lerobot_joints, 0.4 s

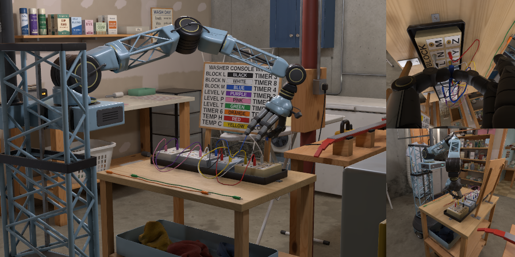R joints 16 72 -50 62 -125 -90 -49, 704 -434 184, -13 37 -92, -95 22 23, 4, tips 0 -13 159, 30 94 177, 0 14 160, -30 95 177. Torso joints 680. Base. Camera -1437 -1426 607, 83 53 -16, 53 -85 -1
{"j1.pos": 15.7, "j2.pos": 72.1, "j3.pos": -50.4, "j4.pos": 62.2, "j5.pos": -124.6, "j6.pos": -89.6, "j7.pos": -48.8, "grip.pos": 2, "thumb_x.pos": 0.0, "thumb_y.pos": -13.0, "thumb_z.pos": 159.1, "index_x.pos": 30.3, "index_y.pos": 94.4, "index_z.pos": 176.7, "middle_x.pos": 0.0, "middle_y.pos": 14.0, "middle_z.pos": 160.0, "ring_x.pos": -30.3, "ring_y.pos": 94.7, "ring_z.pos": 176.7, "t1.pos": 679.7, "forward.pos": 0.0, "left.pos": 0.0, "turn_left.pos": 0.0}

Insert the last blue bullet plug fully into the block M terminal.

{"j1.pos": 25.7, "j2.pos": 79.8, "j3.pos": -41.9, "j4.pos": 46.7, "j5.pos": -118.8, "j6.pos": -96.0, "j7.pos": -54.2, "grip.pos": 0, "thumb_x.pos": 0.0, "thumb_y.pos": 9.0, "thumb_z.pos": 141.1, "index_x.pos": 30.3, "index_y.pos": 94.3, "index_z.pos": 176.8, "middle_x.pos": 0.0, "middle_y.pos": -20.0, "middle_z.pos": 133.9, "ring_x.pos": -30.3, "ring_y.pos": 94.6, "ring_z.pos": 176.8, "t1.pos": 679.7, "forward.pos": 0.0, "left.pos": 0.0, "turn_left.pos": 0.0}
